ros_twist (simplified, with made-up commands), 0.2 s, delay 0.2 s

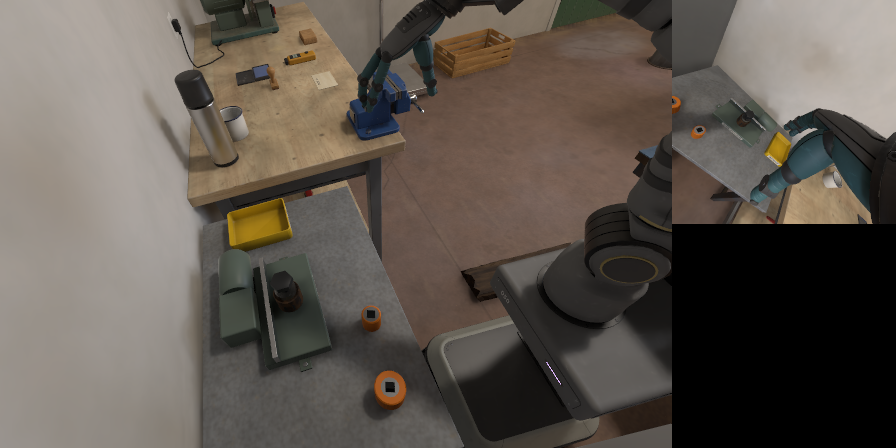R 362 -219 418, 0 0 -100, 100 0 0, 81, tips 13 -10 103, 18 89 104, 3 90 105. Base. Camera 529 207 672, -6 -65 -76, -97 22 -11

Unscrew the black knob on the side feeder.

twist: {linear: {x: 0.003, y: 0.000, z: -0.001}, angular: {x: 0.00, y: 0.00, z: 0.00}}
gripper: {position: 0.081}
thumb: {thumb_x: 0.000, thumb_y: 0.000, thumb_z: 0.000}
index: {index_x: 0.000, index_y: 0.000, index_z: 0.000}
middle: {middle_x: 0.000, middle_y: 0.000, middle_z: 0.000}
cmd_vel: {linear: {x: 0.112, y: -0.165}, angular: {z: 0.08}}
